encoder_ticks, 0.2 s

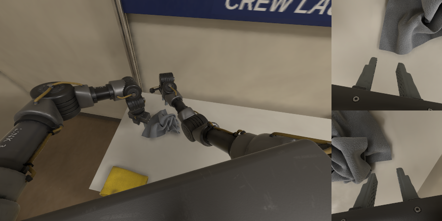R joints 39 -7 -13 63 18 -97 -104, 648 -146 957, 9 2 -100, 98 19 9, 36. L joints 77 3 -102 79 -76 -10 131, 498 33 967, 0 0 -100, -58 -82 0, 36. Torso joints 918. Base. Head -14 54. Camera 121 -18 1604, 56 -14 -81, -25 -97 0
2488,1966,1899,2765,2256,941,865,36,2928,2081,892,2951,1186,1932,3543,36,918,0,0,2048,1886,2667

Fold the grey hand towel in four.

2493,1963,1888,2756,2307,942,824,36,2929,2081,892,2951,1186,1933,3542,36,908,0,0,2048,1885,2667
